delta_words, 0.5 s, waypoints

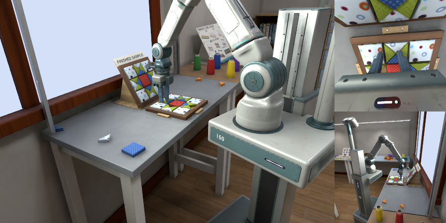R -33 421 1080, 0 100 0, 55 0 84, 35. Base. Camera 1300, -2 41 91, 100 4 0

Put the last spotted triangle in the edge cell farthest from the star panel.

R left 56 up 29 near 81 ccw 21 open 8 B500500500
